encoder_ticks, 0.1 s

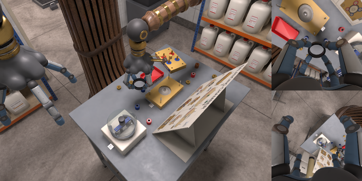R joints 107 106 -84 117 107 -88 -73, 413 -627 373, 0 0 -100, 10 99 0, 195, tips 0 -110 179, 109 0 179, 0 109 179, -109 0 179. L joints -3 87 -100 100 -96 80 92, 472 -238 143, 1 -1 -100, 98 -21 1, 59, tips 0 38 178, 39 0 178, 0 -40 179, -40 0 178. Torso joints 404. Base. Camera 868 -687 816, -43 46 -78, 76 65 -5
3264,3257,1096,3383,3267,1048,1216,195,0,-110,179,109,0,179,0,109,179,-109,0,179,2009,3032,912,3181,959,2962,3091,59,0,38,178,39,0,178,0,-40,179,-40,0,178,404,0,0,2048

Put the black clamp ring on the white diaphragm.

3265,3257,1095,3383,3266,1048,1216,195,0,-110,179,109,0,179,0,109,179,-109,0,179,2078,3037,902,3199,962,2957,3040,44,0,25,173,21,0,171,0,-20,171,-22,0,171,404,0,0,2048
